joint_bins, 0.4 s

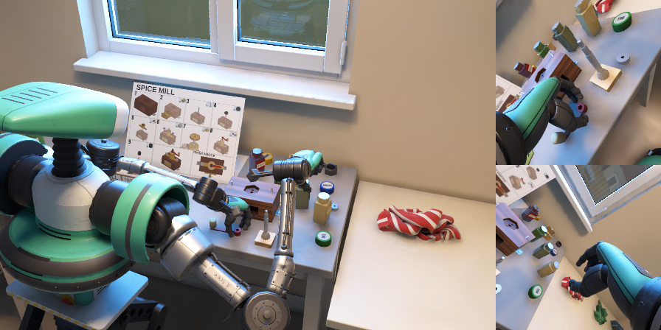R joints -26 60 55 132 65 -63 -4, 434 -421 253, 41 -20 -89, 89 29 34, 20, tips 15 22 124, 15 71 125, 7 43 74, -10 41 66, -22 39 60. L joints 74 -6 -94 85 33 -77 77, 416 -216 19, 0 0 -100, -94 34 0, 36, tips 15 -22 125, 24 -72 125, 6 -72 125, -10 -40 66, -21 -39 60. Torso joints 276. Base. Camera -641 -740 1064, 75 35 -57, 42 -91 0

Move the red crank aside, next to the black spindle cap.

128 128 127 128 127 129 128 52 128 128 128 128 128 128 128 128 128 128 128 128 128 128 128 117 128 134 126 118 126 122 94 128 128 128 128 128 128 128 128 128 128 128 128 128 128 128 129 128 128 128
